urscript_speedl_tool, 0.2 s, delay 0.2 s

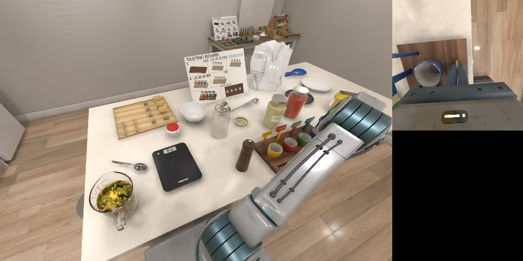R 621 590 527, 19 98 8, 39 0 -92, 4. Base. Head -24 44. Camera 642, 0 69 72, 100 0 0

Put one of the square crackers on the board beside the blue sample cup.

speedl(in_tool([0.000, 0.002, 0.007, 0.00, 0.00, 0.00]), a=5)
rq_move(252)
set_base([0.000, 0.000, 0.00])
set_head([0.00, 0.00])
